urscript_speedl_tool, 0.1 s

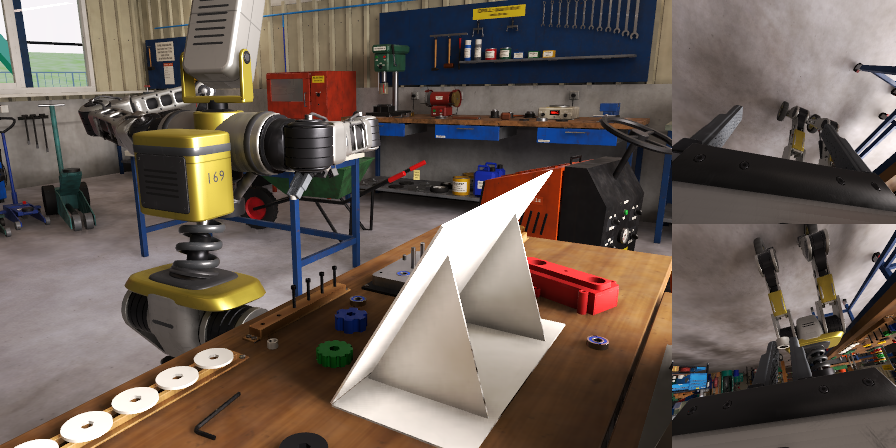R -120 295 1499, -42 71 -57, 80 -1 -60, 17. L -370 227 1600, 0 100 0, 93 0 -37, 110. Base. Camera 412, 0 25 97, 100 2 0

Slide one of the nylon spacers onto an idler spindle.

speedl(in_tool([0.000, 0.000, 0.000, 0.00, 0.00, 0.00]), a=5) # right
rq_move(254) # right
speedl(in_tool([0.000, 0.000, 0.000, 0.00, 0.00, 0.00]), a=5) # left
rq_move(0) # left
set_base([0.287, 0.002, 0.11])
